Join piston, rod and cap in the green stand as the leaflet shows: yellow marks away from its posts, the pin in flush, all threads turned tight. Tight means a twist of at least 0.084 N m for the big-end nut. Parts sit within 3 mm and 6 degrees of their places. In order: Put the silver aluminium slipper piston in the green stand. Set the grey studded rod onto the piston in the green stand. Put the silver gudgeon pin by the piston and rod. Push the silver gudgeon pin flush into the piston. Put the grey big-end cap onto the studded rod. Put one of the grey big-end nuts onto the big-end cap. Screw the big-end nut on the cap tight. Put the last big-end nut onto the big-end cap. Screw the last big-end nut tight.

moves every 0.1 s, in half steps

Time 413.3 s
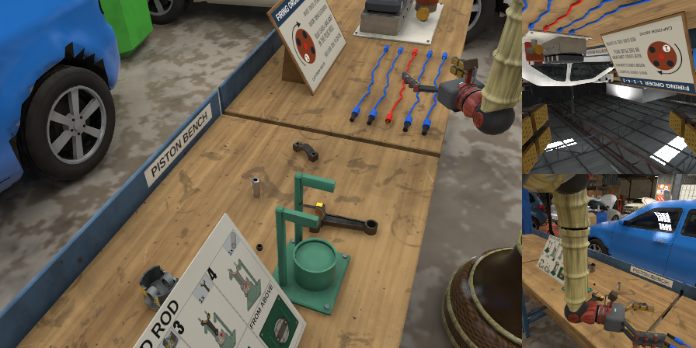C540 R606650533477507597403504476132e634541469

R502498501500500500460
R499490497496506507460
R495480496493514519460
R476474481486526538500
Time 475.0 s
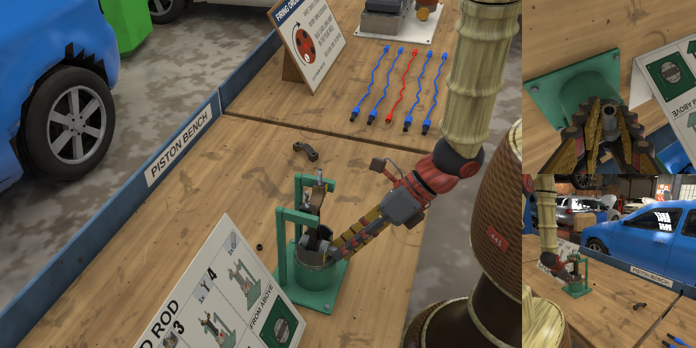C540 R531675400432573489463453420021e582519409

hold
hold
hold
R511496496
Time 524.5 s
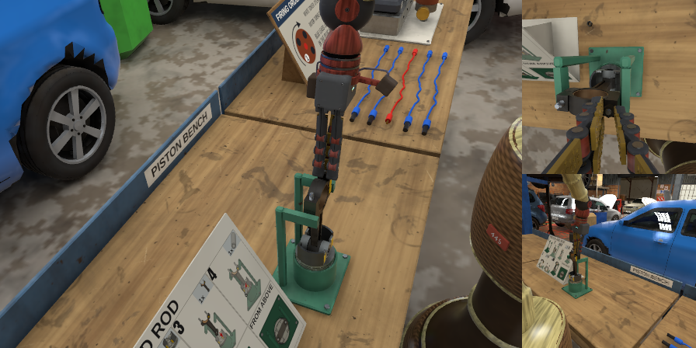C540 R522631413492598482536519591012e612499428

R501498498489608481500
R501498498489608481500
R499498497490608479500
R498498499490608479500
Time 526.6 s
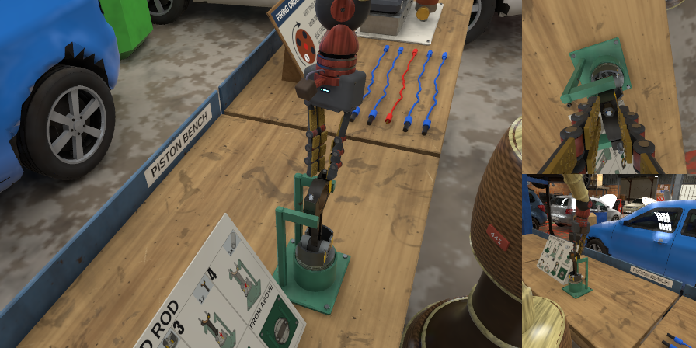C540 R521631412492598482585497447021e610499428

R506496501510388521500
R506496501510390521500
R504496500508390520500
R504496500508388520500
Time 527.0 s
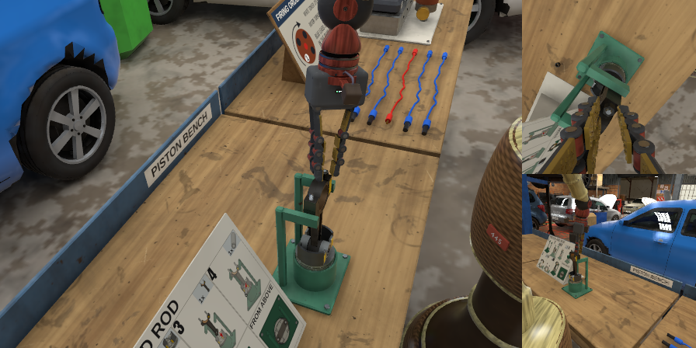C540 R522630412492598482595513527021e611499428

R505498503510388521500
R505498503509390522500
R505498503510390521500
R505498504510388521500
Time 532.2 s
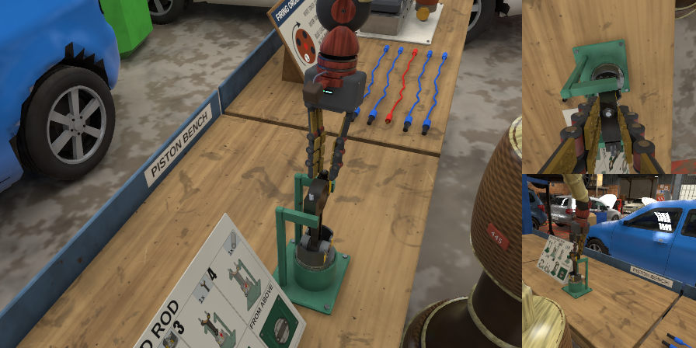C540 R521631412492598482586498450021e610498428

hold
hold
hold
R504496502505458509500
R504496500507414517500
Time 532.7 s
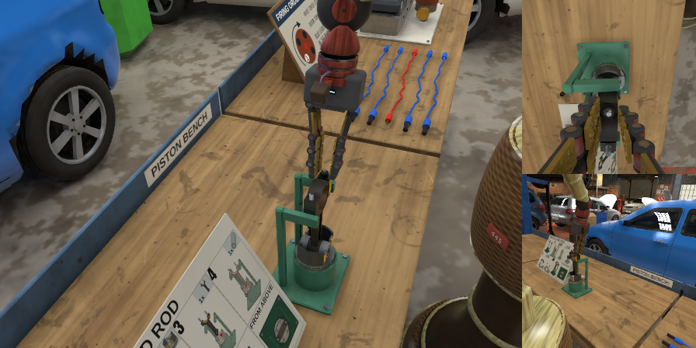C540 R521631412492598482592500461021e611498428

R506494501509398518500
R506494501509398518500
R504496500508398520500
R505496503508398520500
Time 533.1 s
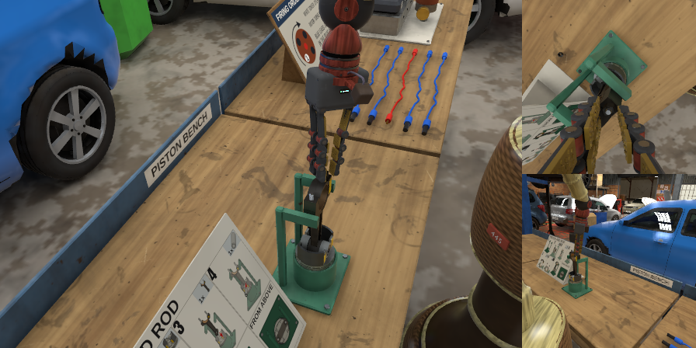C540 R522631412492598482588516544021e612498428

R505496504509398518500
R505498503509398518500
R504500502509398518500
R503500504508402520487
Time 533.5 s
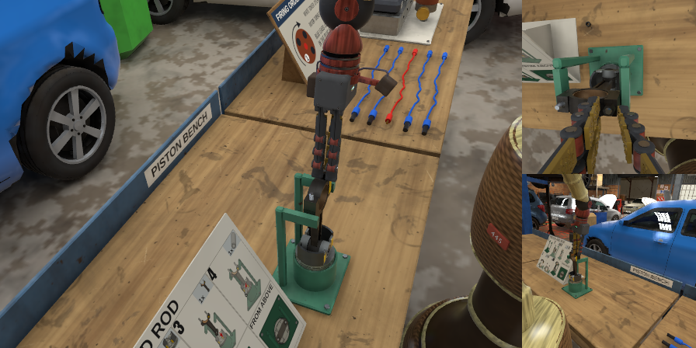C540 R522631413492598482530520593021e612499428

R503498504507414517500
R503498504507430512500
R502498501504460506500
R502498501501486503500
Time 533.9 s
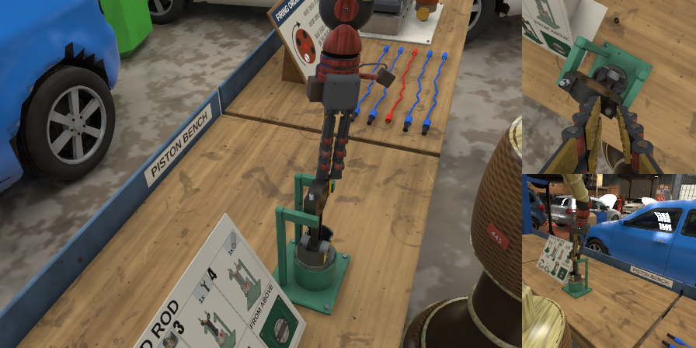C540 R522631413492598482488517598016e612499428

hold
hold
hold
R504496500500502500495
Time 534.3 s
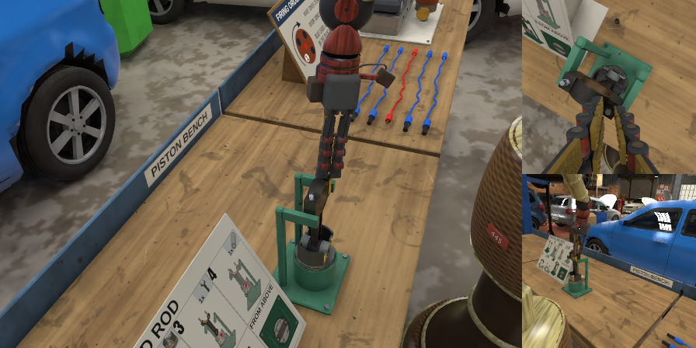C540 R522631413492598482488517598013e612499428

hold
hold
hold
R502496501496530494500
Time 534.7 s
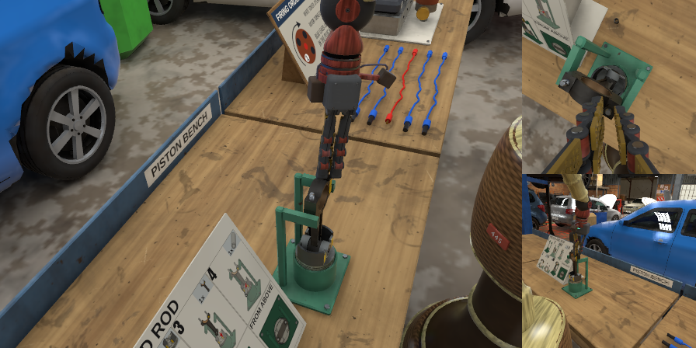C540 R522631413492598482491517598012e613499428

R502496501495560488500
R503496499493570488500
R503496499493568488500
R503496499494560490500
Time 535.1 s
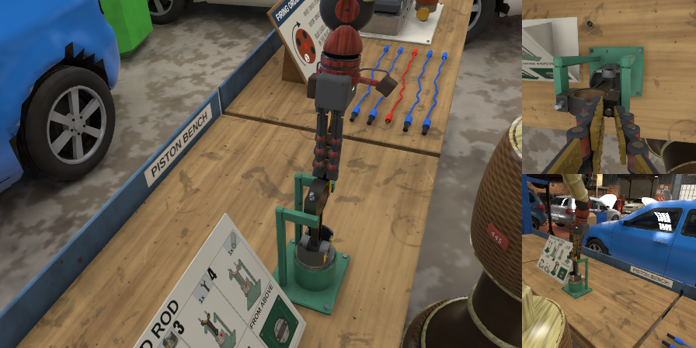C540 R522631413492598482542520589013e612499428

R502496501495550491500
R502496501495544491500
R502496501495544491500
R502496501495544493500
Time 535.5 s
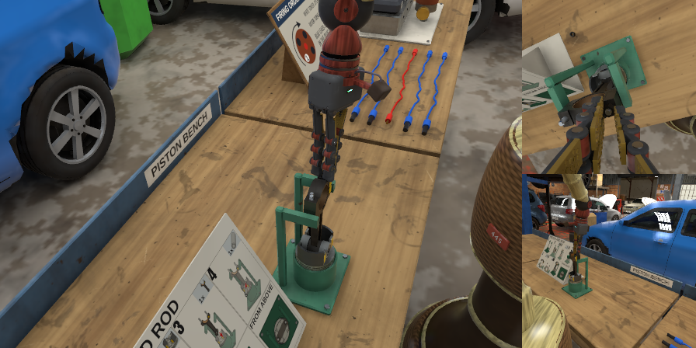C540 R522631412492598482570518569013e612499428

R502496501496542494500
R502498501498532495500
R502498501497522496500
R502498501499494502500
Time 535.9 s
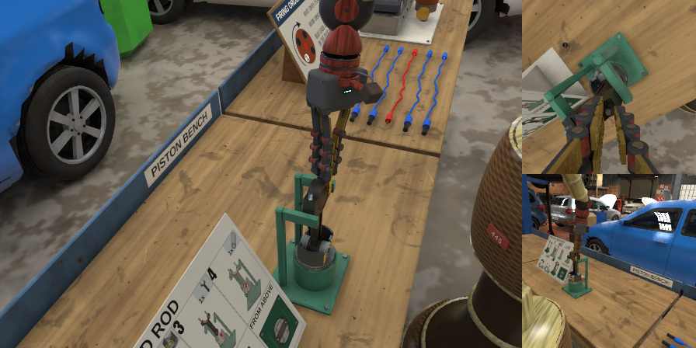C540 R522631412492598482583517553013e612499428

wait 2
R502496501
hold
R502496501500500500511
hold
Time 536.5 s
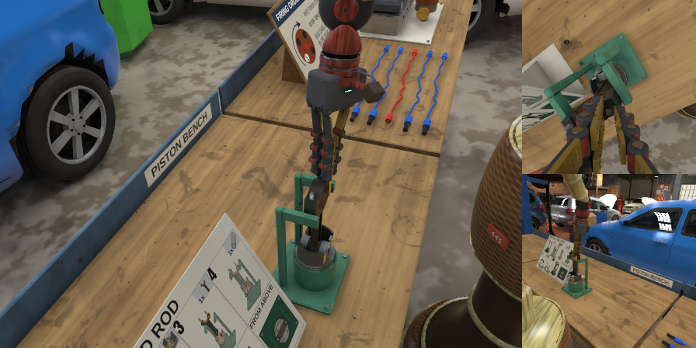C540 R522631412492598482580517558012e612499428

hold
hold
hold
hold
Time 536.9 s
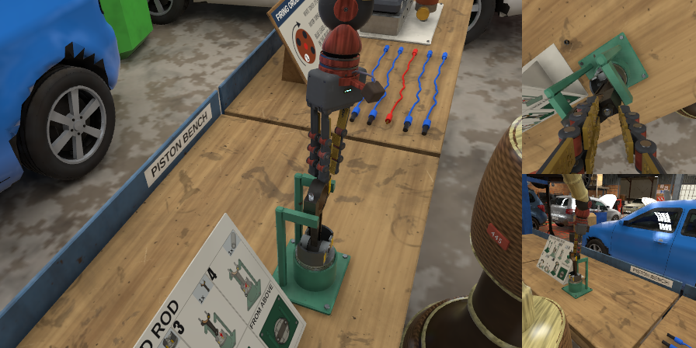C540 R522631412492598482580517558024e612499428

hold
hold
R501498498502498501497
R501500498501496503500
R501498498501498503485
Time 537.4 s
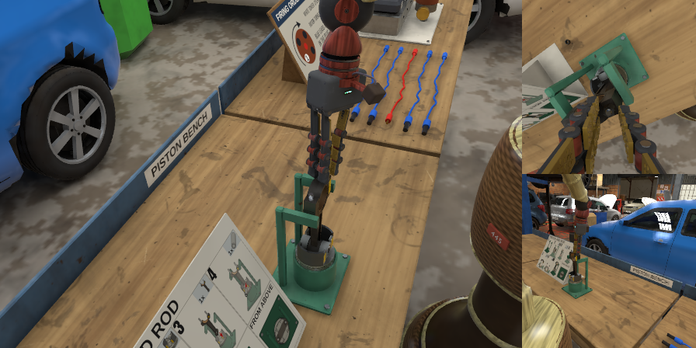C540 R522631412491598482578518559023e612499428

hold
hold
hold
hold
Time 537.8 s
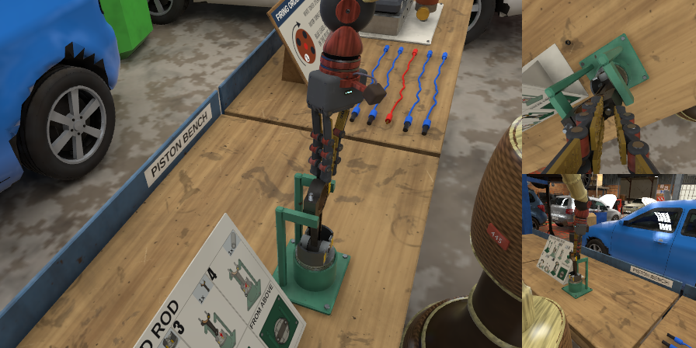C540 R522631412491598482579518559013e612499428

hold
R502498501500498500495
hold
hold
hold
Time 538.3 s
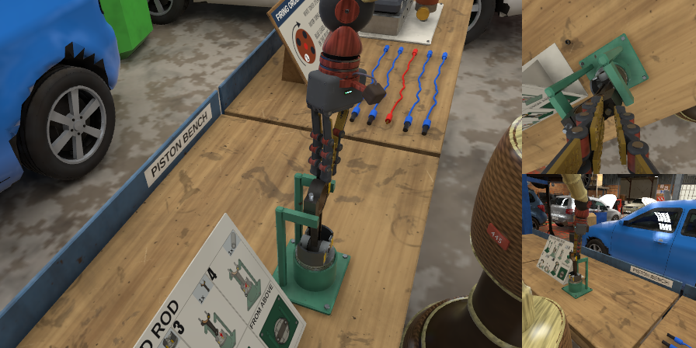C540 R522631412491598482578518560013e612499428

hold
hold
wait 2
R502498501499518497500
R500496500495534496500
